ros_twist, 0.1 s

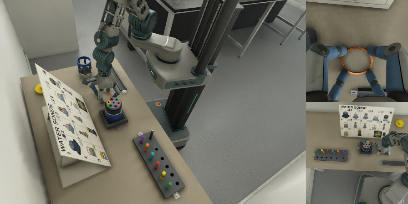R 427 100 18, 0 0 -100, -50 -87 0, 68, tips 0 -43 157, 44 0 157, 0 44 158, -44 0 157. Camera 525 795 819, -32 -57 -76, -94 31 16

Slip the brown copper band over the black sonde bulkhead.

twist: {linear: {x: -0.009, y: -0.002, z: 0.009}, angular: {x: 0.00, y: 0.00, z: 0.00}}
gripper: {position: 0.059}
thumb: {thumb_x: 0.000, thumb_y: 0.039, thumb_z: -0.003}
index: {index_x: -0.061, index_y: 0.000, index_z: 0.000}
middle: {middle_x: 0.000, middle_y: -0.049, middle_z: -0.008}
ring: {ring_x: 0.037, ring_y: 0.000, ring_z: 0.001}
